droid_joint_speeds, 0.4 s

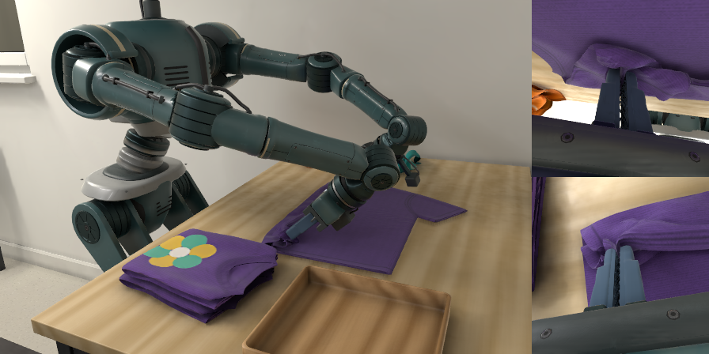R joints 80 16 -104 50 -60 110 -145, 438 -149 831, -74 0 -68, 0 100 0, 2. L joints 84 5 -113 43 114 -110 16, 465 133 831, -62 25 -74, -36 -93 -1, 4. Torso joints 353. Base. Camera 760 -880 1203, -44 84 -31, 89 45 -4

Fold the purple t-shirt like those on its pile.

[0.00, 0.03, 0.01, 0.03, -0.01, -0.02, -0.01, 0.82, 0.00, 0.03, 0.01, 0.05, -0.01, 0.04, 0.02, 0.83, 0.000, 0.000, 0.000, 0.000]
